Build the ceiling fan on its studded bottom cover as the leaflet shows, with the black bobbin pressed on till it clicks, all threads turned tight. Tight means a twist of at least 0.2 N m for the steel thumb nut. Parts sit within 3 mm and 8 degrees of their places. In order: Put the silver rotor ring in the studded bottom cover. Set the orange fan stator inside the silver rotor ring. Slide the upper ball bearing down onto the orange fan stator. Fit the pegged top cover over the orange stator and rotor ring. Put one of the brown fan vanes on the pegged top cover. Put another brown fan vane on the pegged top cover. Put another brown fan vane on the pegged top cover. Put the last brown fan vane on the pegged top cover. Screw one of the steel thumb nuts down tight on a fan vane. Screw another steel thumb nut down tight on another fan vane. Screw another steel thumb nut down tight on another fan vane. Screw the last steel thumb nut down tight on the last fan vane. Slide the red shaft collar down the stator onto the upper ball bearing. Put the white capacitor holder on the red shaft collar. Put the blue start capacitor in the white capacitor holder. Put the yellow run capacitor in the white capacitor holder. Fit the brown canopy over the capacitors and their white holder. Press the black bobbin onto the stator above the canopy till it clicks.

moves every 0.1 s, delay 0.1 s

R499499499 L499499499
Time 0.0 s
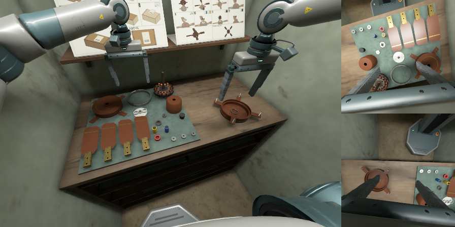C547 R568588350500600500402500481128e627494294 L456588376500600500402500481128e396533317

B501495500
B502483500
B503470500
B504464500
B503470500
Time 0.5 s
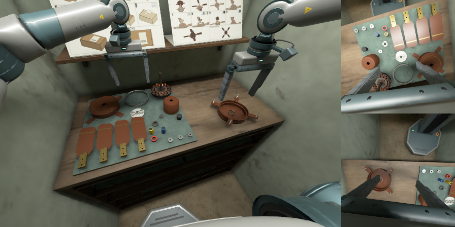C547 R568587350500600500402500481128e627494294 L456588377500600500402500481128e396533317

B502485500
hold
R489494495
hold
hold
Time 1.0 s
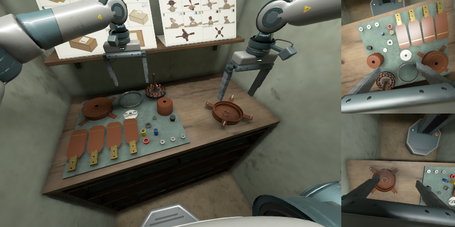C547 R567587350500600500402500481128e628494295 L455588376500600500402500481128e396533317

hold
hold
L500499498
hold
hold
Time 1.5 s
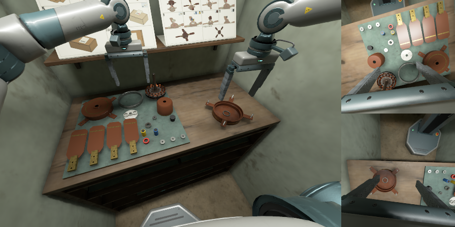C547 R568588350499600500402499481128e627495294 L456588376500600500402499481128e396533317

hold
hold
hold
L501505491500501502500
L502511482500502504500
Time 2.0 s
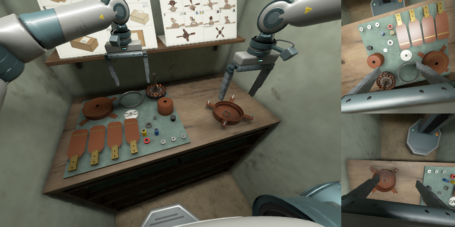C547 R568588350500600500402500481128e627495294 L456588376500600500402500481128e396533317

L506522466499504508500
L510530452498506511500
L512535437497508514500
L512535427497509516500
L510530420496509518500e514487503
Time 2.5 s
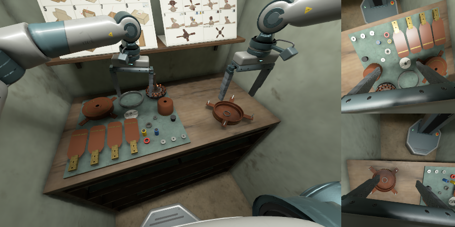C547 R568588350500600500402500481128e628494294 L459598361487599499402487488128e395534317

L507523415496509519500e523477504
L503512412495508520500e531459501
L500502409494508520500e537458501
L495489410493507520500e539458499
L491479411493506519500e542449493
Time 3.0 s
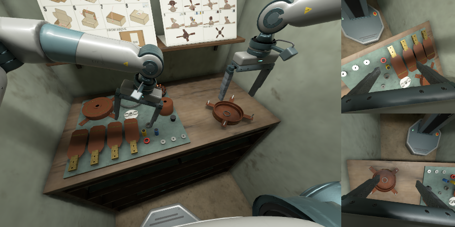C547 R568588350500600500402500481128e627495294 L461605328461592497408461501128e404525318

L487468414492504518500e540447488
L484459417492503517500e537447483
L483451421492502516500e530452481
L481446426493502515500e524455478
L481445435493501514500e517458476
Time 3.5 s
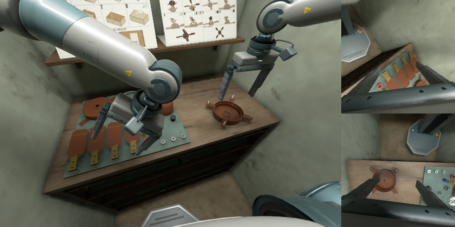C547 R568588350500600500402500481128e627494295 L456592296441580493420441511128e419505313

L482448444494501512500
L485457457495500509500
L490469470496500506500
L494481483
hold
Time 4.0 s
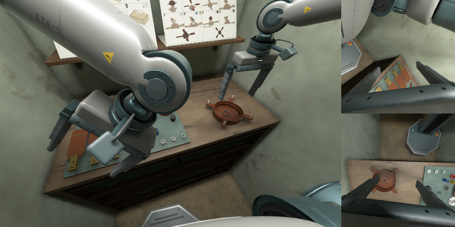C547 R568588350500600500402500481128e627494295 L450575278430571490428432516128e423490305

R499499499 L498496496
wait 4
L499499498
L499499497
hold
hold
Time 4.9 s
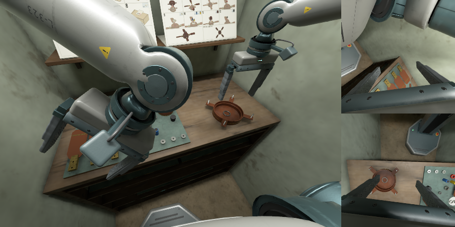C547 R568588350500600500402500481128e627494295 L450573277430570489429432517128e423489303

hold
hold
B500500501
B497500510
B492500527
B487500546
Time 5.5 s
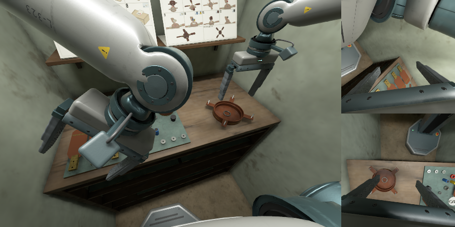C547 R568588350500600500402500481128e627494295 L450573276430570489429432517128e423489303

B484499559
B483499563
B484500560
B486500550
B491500534
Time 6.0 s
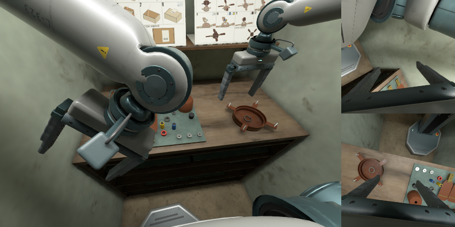C547 R568587350500600500402500481128e627494295 L450573276430570489429432517128e424489304

B496500515
hold
hold
hold
hold
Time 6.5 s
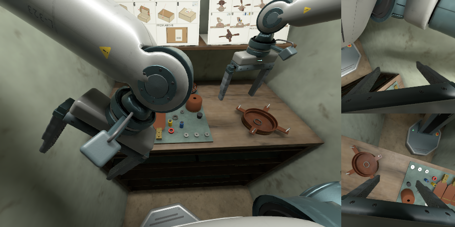C547 R568588350500600500402500481128e627494295 L450573277430570489429432517128e423489303

hold
hold
R502498500
R505497500501501500500
R508496501501502500500
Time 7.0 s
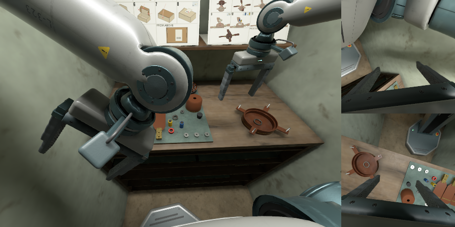C547 R568588350500600500402500481128e627494295 L450573276430570489429432517128e423489303

R512494500502503500500
R516491501502504499500
R520490501503506499500e509500486
R524489501503507499500e511500483
R528488501503507500500e513502481
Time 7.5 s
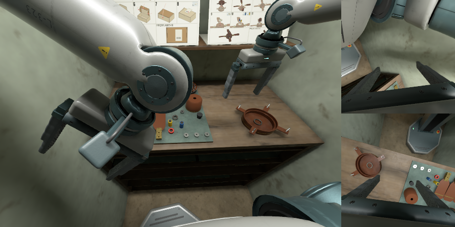C547 R573586351500600502401500485128e630495291 L450573276430570489429432517128e423489303

R531487500503508500500
R534487500503508500500
R536487499504509500500
R538487497504510500500e520511474
R539488496504511500500e520512472
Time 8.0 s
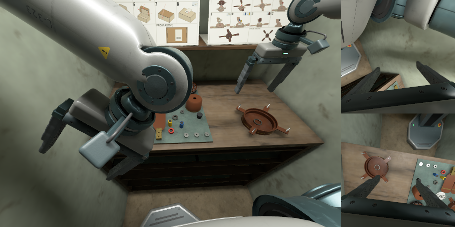C547 R585581352500600506400500496128e637498282 L450573276430570489429432517128e423489303

R540490494503511501500e520514472
R540492493503511502500e521519473
R540494493503511502500e521522474
R540497492502511502500e521525475
R538499491502510503500e521528477
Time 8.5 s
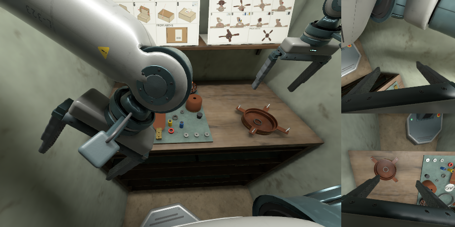C547 R601578350499599511401498511128e646505270 L450573276430570489429432517128e423489304

R536502491501510503500e520530479
R533504491501509504500e519532481
R529508491500509504500e518535485
R526510492500508504500e516536488
R522512494500507504500e515538492
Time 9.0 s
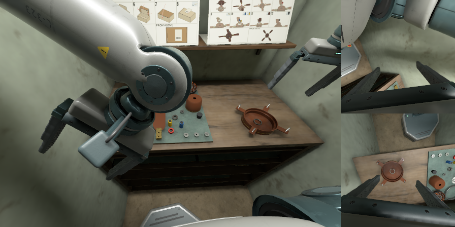C547 R615579347495599514403492524128e654517261 L449573276430570489429432517128e423489304

R519513495500506504500e513539495
R514514497499505504500e511538500
R510515499499504504500e509538504
R507515501499504504500e507539509
R504514503499503504500e506539510
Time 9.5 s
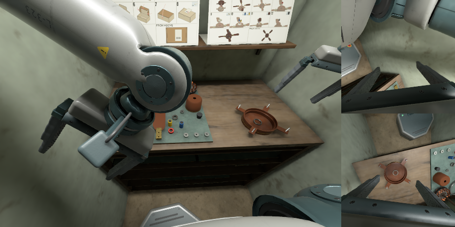C547 R623584346490599514406486532128e659532258 L449573277430570489429432517128e423489304

R501513504498502503500e504536514
R498512506498501503500e502534518
R495511507e501532519
R493509509499499502500e499529521
R491507510e499526522
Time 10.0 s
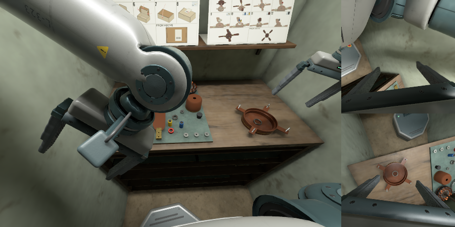C547 R624589348485598512408482535128e661545262 L449573276430570489429432517128e422489304

R491506510499498501500
R490504510
R490503510499498500500
R489501510499498499500
R489500510e494513522
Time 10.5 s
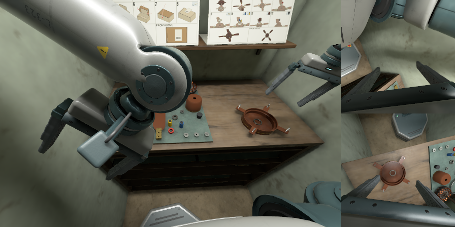C547 R621593352483598511408481534128e660553270 L449573276430570489429432517128e423489303

R490498509e494509520
R491498508500499499500e495505517 Le502500502
R492497507500498499500e496505515
R493497506e496504515
R494497505500499499500e496503513
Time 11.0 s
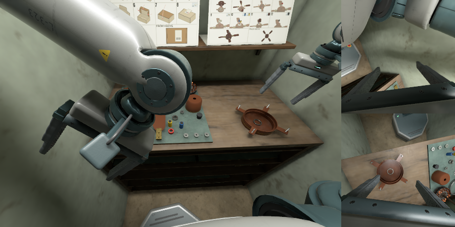C547 R617594356484598509407482532128e658558277 L449574276430570489429432517128e423490304

R495498503500499499500e497502511
R496498502e498502508
Re499502505
R498498500
hold
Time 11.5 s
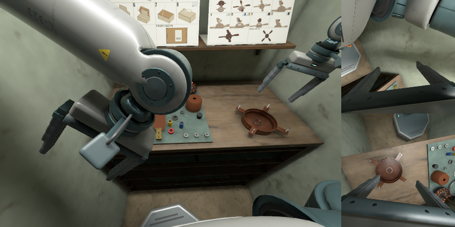C547 R616593358485599509406483530128e657558280 L449574276430570489429432517128e423489304

hold
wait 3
R498497498
hold
hold
hold
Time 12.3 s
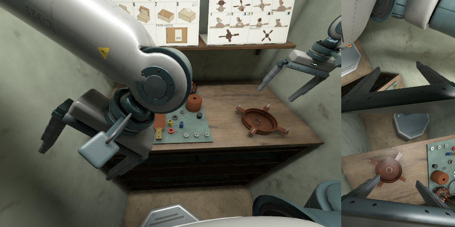C547 R615592358485598509406483530128e657558280 L449573276430570489429432517128e423489303

R499497498
R497489499
R493480501
R479472508501499498500e488503531
R463470516503499497480e480503545
R445477525504499496500e474501554
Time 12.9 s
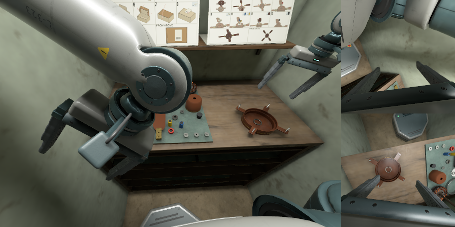C547 R613588359485599509406483530128e656558284 L449573276430570489429432517128e423489304

R434487531505499496500e470496556
R428498533505499496500e468494555
R426505534506498496500e466490551 Le501501500
R425510534506498496500e462493551
R425513534506498496500e458497551
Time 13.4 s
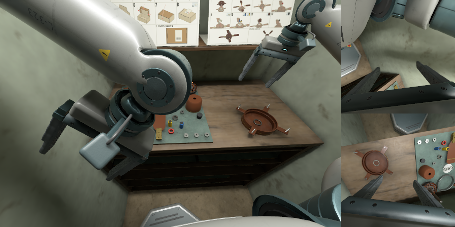C547 R590584371491599515405487528108e645558305 L449574276430570489429432517128e423489303

R425516534506498496500e454502551
R426519534506499496500
R426520534506499496500
R427521533507499496500
R427522533507498496500
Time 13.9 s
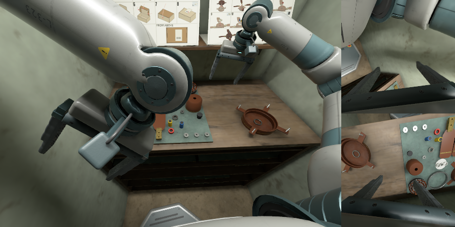C547 R561590385497598521404491525108e627557325 L450573276430570489429432517128e423489303

R427523532507498496500
R427523533506498497500
R427524533506498497500
R428525533506498497500
R429526533507498496500
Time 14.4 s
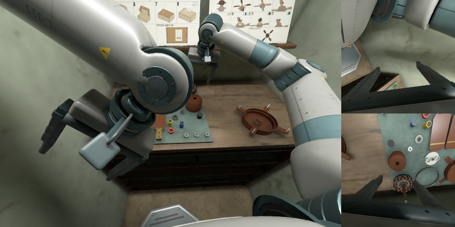C547 R533599399501596529403494522108e603560340 L450573276430570489429432517128e424489303

R429527533507498496500
R429528533507498496500
R430531532507498496500
R432533531507499497500
R440536528507499497500
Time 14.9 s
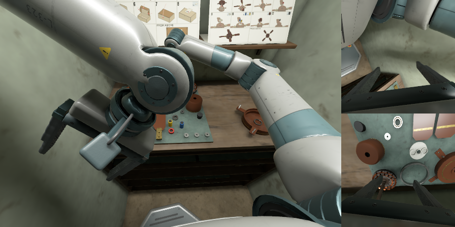C547 R505611412506593536402498520108e575564349 L450573276430570489429432517128e424489303

R449537524506499497500
R464535517
R478528510503499499500
R491518505
hold
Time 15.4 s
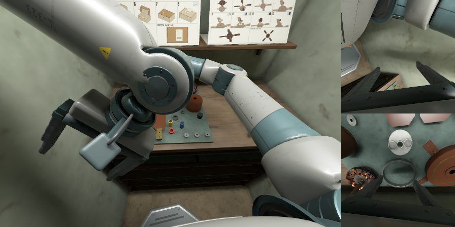C547 R486624422509590542402501519108e554569350 L450573276430570489429432517128e425489303

R500503500
hold
hold
hold
hold
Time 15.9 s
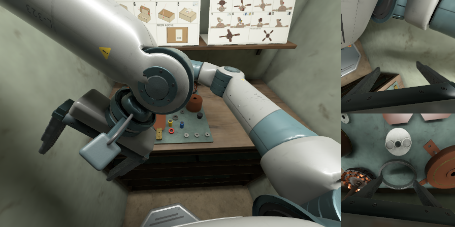C547 R486627422509590543402501518108e553570350 L450573276430570489429432517128e424489303

hold
hold
R501499499
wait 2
R502504504
R503509509
R505519515
R505525517
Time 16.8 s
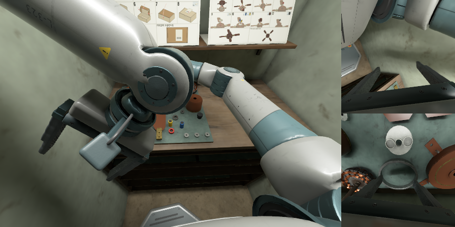C547 R486629424509590543402501518108e553571350 L450573276430570489429432517128e424489303

R504526513
R503522507
R502514502
hold
hold
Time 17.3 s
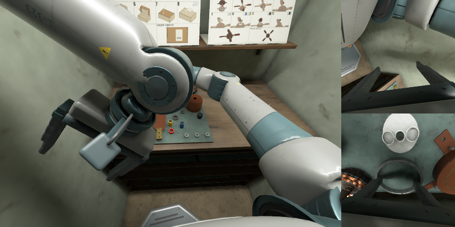C547 R488638428509590543402501518108e551575349 L450573276430570489429432517128e424489303

R500500499500500500520
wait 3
R500499499
hold
R500497499
R500494499
R500490499
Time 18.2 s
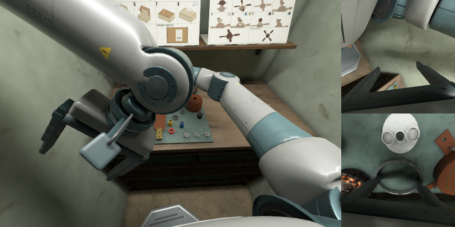C547 R488638428509590543402501518123e551575349 L450573276430570489429432517128e424489303

R500487499
R500486498
R500489498501500500500
hold
hold
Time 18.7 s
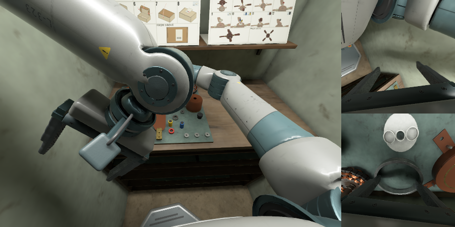C547 R488635428509590542402501518123e551573349 L450573276430570489429432517128e424489302

hold
R499488495
R499477490
R503465477e515489502
R511458465e528488502
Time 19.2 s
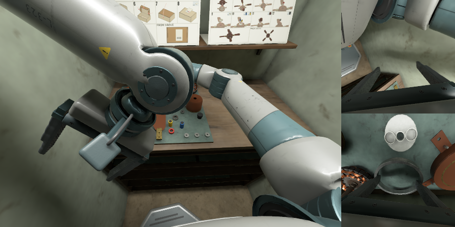C547 R488632427509590543402501518123e552572349 L450573276430570489429432517128e424489302

R526458455
R542460451
R556467451
R565473453
R570478457
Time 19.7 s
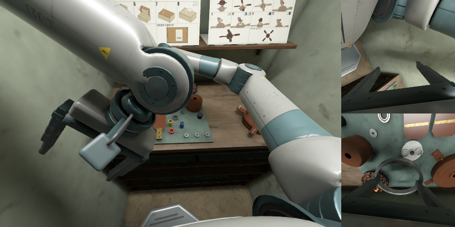C547 R500617410508590544402500518123e570568350 L450573276430570489429432517128e424489303

R573480460
R575483463
R577485464
R578487466
R578488467
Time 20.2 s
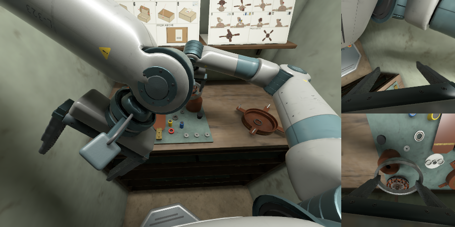C547 R529611396508590544402500518123e600565342 L450573276430570489429432517128e424489303

R579490469
R579491470
R579493471
R579494471
R579496471
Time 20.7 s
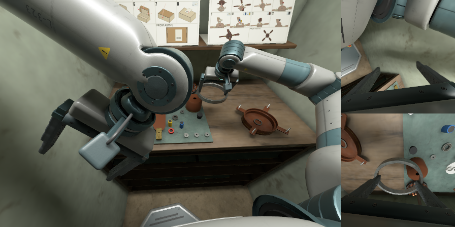C547 R559608384508590543402500518123e627563324 L450573276430570489429432517128e424489303

R579496472
R579498472
R579501472
R578504471
R577508471
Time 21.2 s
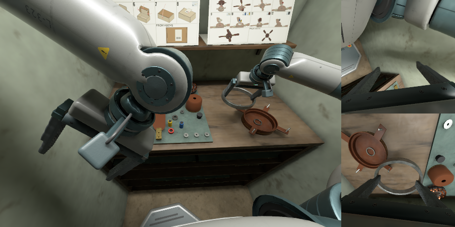C547 R590609374508590543402500518123e649561297 L450573276430570489429432517128e423489303

R575515471
R571523471
R559534474
R544541479
R527539485
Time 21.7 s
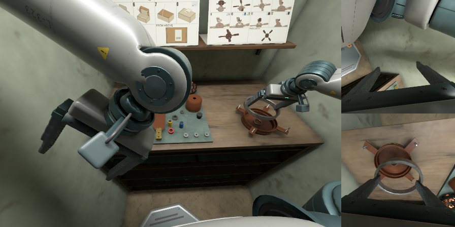C547 R618618364508590543402500518123e661556267 L449573276430570489429432517128e423489303

R514532491
R505519495
hold
hold
hold
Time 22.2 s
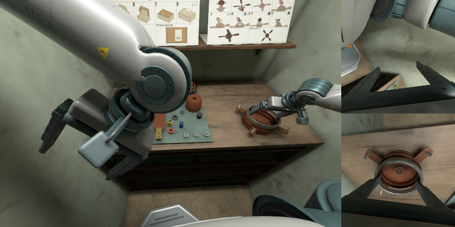C547 R623629361508590543402501518123e662554261 L449573276430570489429432517128e423489303

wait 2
R499497499500500500500
R499499499
R499501499
R498503498500500500500
R498504498
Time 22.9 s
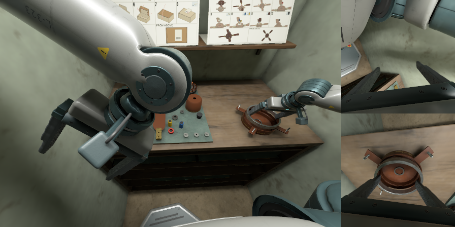C547 R623629361508590543402501518123e662554261 L449573276430570489429432517128e423489303

R498504498
R499504498
R499504498
R499504499
R499504499
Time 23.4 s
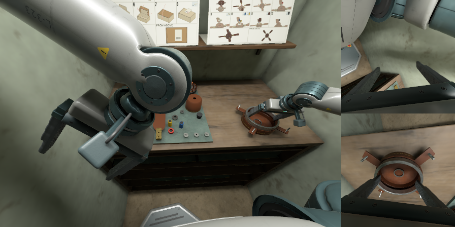C547 R623632361508590542402501518123e662554262 L449573276430570489429432517128e423489303

R499504499
R499504498
R499504498
hold
hold
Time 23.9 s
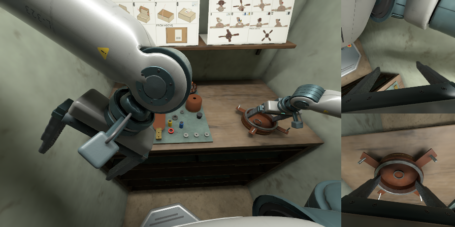C547 R623635361508590542402501518123e662555262 L449573276430570489429432517128e423489303

hold
R499498499500500500490
R499498499500500500490
R499499499500500500487
hold
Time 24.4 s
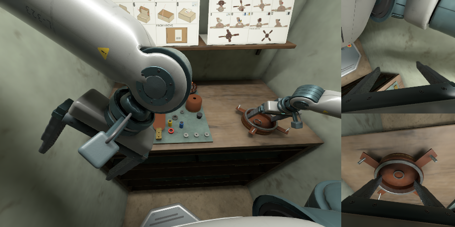C547 R623635361509590543402501518113e662555262 L449573276430570489429432517128e423489303

hold
hold
R499494498
R499484498
R497469500
R492453503501501500500
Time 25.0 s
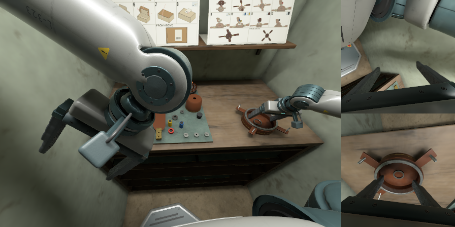C547 R623634361508590543402501518100e662555262 L449573276430570489429432517128e423489303

R482443510503502499460
R466441519506503499460
R451447528507504498460
R440456535508505498484
R434465539509505498500e474515578
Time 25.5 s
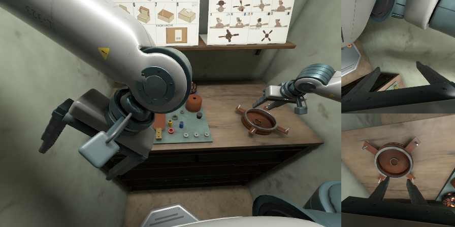C547 R615615366510588546402501521054e661556269 L449573277430570489429432517128e423489304

R430472540509505498500
R428476541510505498500
R427480541509505498500
R427484541509505497500
R426488541509505497500
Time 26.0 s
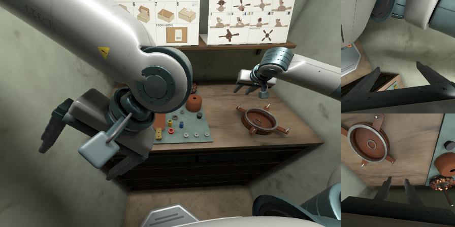C547 R589604382516582555404500528046e648561300 L449573276430570489429432517128e423489303

R426490542510505497500
R426492542510505497500
R426494541509505497500
R426496541509505497500e425494554
R425499540509505497500e424481548
